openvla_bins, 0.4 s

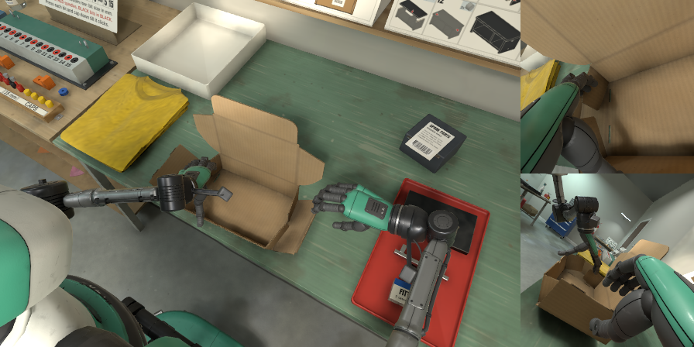R 147 94 764, -51 21 83, -74 -60 -30, 50, tips 15 14 125, 21 79 126, 4 79 125, -13 79 122, -27 81 110. L -137 59 909, 6 55 83, -10 83 -55, 96, tips 15 37 106, 21 -129 107, 4 -130 108, -13 -131 105, -31 -125 83. Base. Camera 838, -6 -56 -83

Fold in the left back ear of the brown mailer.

130 130 128 129 126 129 133 128 128 128 128 128 128 128 128 128 128 128 128 128 128 128 128 128 128 128 128 128 255 128 128 128 128 128 128 128 128 128 128 128 127 128 128 128 128 128 128
